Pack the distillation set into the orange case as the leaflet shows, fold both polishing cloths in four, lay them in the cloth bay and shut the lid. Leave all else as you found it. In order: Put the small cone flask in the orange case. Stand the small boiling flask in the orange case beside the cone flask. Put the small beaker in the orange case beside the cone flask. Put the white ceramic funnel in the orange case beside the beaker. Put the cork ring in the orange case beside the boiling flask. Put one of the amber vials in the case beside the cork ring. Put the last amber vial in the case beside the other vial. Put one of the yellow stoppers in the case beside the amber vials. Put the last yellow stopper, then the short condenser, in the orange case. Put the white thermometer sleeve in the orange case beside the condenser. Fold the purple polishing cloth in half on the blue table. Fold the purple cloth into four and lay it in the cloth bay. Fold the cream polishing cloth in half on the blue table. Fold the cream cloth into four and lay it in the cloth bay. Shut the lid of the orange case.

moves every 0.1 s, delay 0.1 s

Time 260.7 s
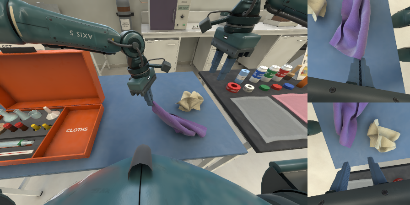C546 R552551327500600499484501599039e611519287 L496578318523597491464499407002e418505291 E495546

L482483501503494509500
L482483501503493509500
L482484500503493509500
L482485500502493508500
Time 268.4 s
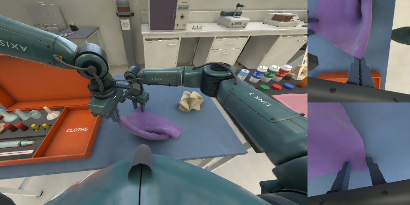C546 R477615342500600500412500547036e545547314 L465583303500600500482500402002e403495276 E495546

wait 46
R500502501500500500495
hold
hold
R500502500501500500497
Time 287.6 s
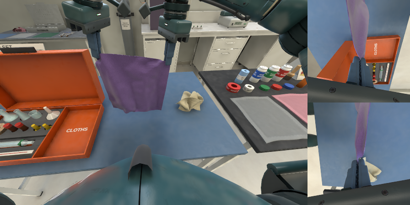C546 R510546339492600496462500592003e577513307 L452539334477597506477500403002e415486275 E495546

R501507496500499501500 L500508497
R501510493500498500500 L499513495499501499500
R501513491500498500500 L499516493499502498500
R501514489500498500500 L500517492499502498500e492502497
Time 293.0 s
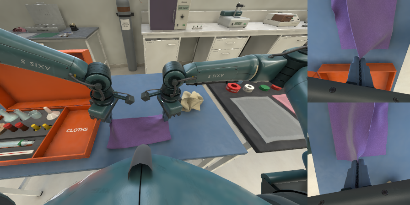C546 R511598314497600499464500593003e586535308 L452596310483598503482500402002e404501281 E495546

R497513513 L498514513e496520509
R498513512 L498515513e498519509
R498513512 L498515512e498519508
R498513511 L498514511e496520507
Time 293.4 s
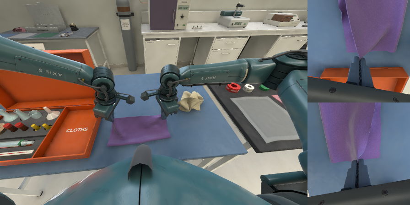C546 R509602320497600499464500593003e584537309 L451602315483599503482500402002e403509285 E495546

R498511508 L498512509e498517506
R498508506 L499508506
L500504503
R500501501
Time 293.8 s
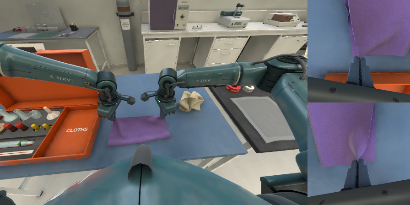C546 R508608324496600499464500593003e583540310 L451607319483599503482500402002e402515288 E495546

hold
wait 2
R500502500 L500502500
R500504500 L499504501
R499506501 L499506501
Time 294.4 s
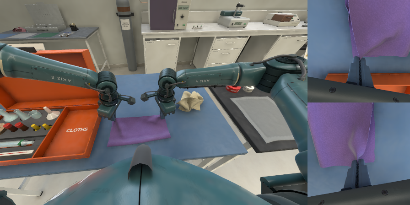C546 R508608324496600499464500593003e583540310 L451608320483599503482500402002e402516288 E495546

R499506501 L499507502
R499507501e496499502 L499508502
R499507501500501499500e496499501 L498508502e498510502
R499505501 L499507501e495512501
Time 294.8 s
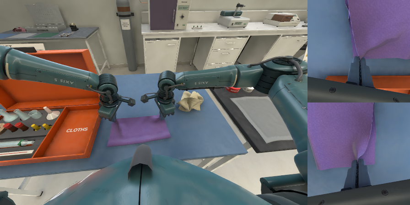C546 R508611325496600499464500593003e582541310 L450611321483599503482500402002e402517289 E495546

R499504500 L499505501500499500500e496511501
Le499506501
hold
hold
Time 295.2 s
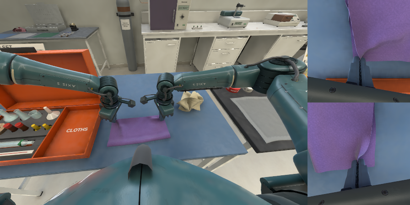C546 R508613325497600499465500594003e581541311 L450613321483598503483500402002e401521289 E495546

hold
R500499501500500500510 L499500501500500500510
R500499502500500500513 L499500502500500500513
R499499504 L499499502
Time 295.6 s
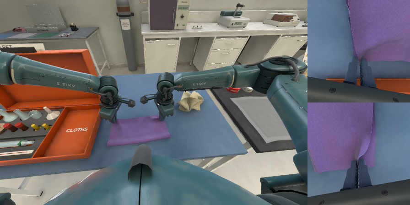C546 R508612325497600499465500594009e581541311 L449613321483598503482500402012e401521289 E495546

R499499505500500501513 L500498502500500500510
R499499505 L499497503
R499499505500500500512 L499497503500501500504
R498499504 L499496503
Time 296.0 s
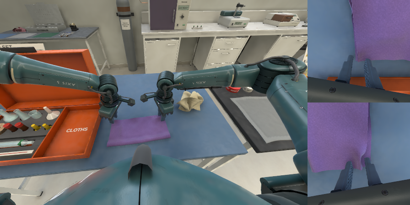C546 R507612327496600499465500594030e581541311 L449612322483598503482500402027e400521289 E495546

R498498505500500500511 L500493503
R499497505 L500491502
R499496505500500500504 L500491502500500500504
R499493504 L501489501
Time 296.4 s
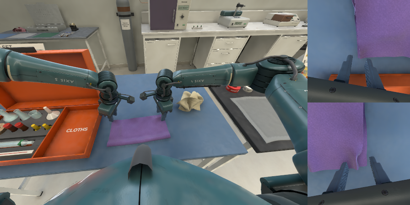C546 R507611329497600499465500594049e580541311 L449609323483598503482500402031e400520289 E495546

R499489504 L502486500
R501485503 L504482498
R503481502 L505479497500500500505
R505476500 L506477497
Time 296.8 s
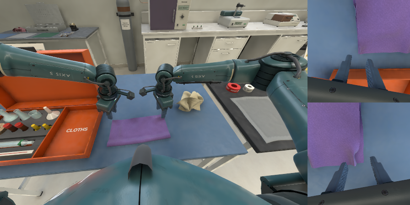C546 R507606330497600499465500594049e579539311 L450603323483599503482500402035e400517287 E495546

R506472499 L505477498
R507470500 L505478498
R507472500 L505479498500500500504
R505477500 L504483498
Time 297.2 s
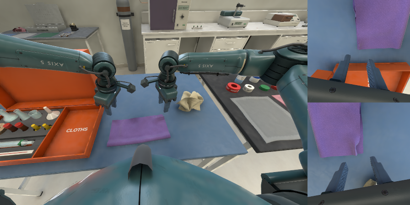C546 R509594330497600499465500594049e582534310 L452593322483599503482500402040e400513286 E495546

R503484499 L503488498
R502492499 L501494499
hold
hold
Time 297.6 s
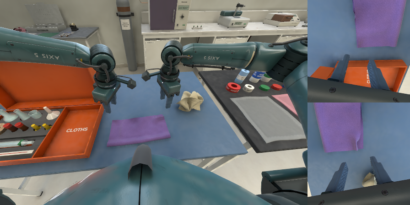C546 R511588330497600499465500594049e584530309 L453588322483599503481500402040e400510285 E495546

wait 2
R505497502 L500501499499503500500
R511494503500500500497 L500503497499507500500
R518490505 L500504495499512499500
R522488505499500500496 L500505494499515498500
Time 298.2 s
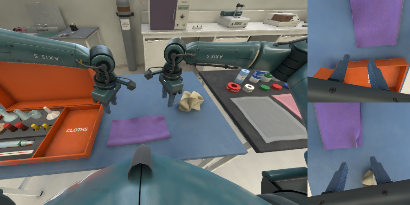C546 R514587331496600499465500594046e586530308 L453589321484599504475499403040e400511284 E495546

R524487506 L500505493498516498500
R524487506500500500497 L500505493498515498500e494501496
R524487506 L500504493499515498500
R524487506 L499504493499516498500
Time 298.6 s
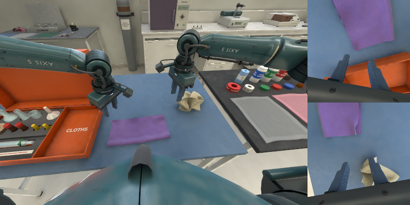C546 R524581334496600499465500594041e593529304 L453591318487599505454499411040e397512283 E495546

R525489507 L499505493498516498500
R525492507499501500500 L500506494498516498500
R526495508499502501500 L500505494498515498500
R526498508499502502497 L500505494499515499500
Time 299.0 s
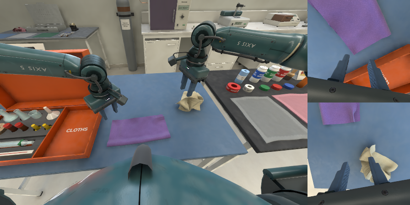C546 R534577336496600498465501594041e600528300 L453593315492600505434499425040e393514281 E495546

R526501508499502503500 L500506494499516499500
R525502508499502502500e514500488 L500507494498516498500
R525502509500502502500e512500489 L499507495498516498500
R526501509500502502500 L499507495498515498500
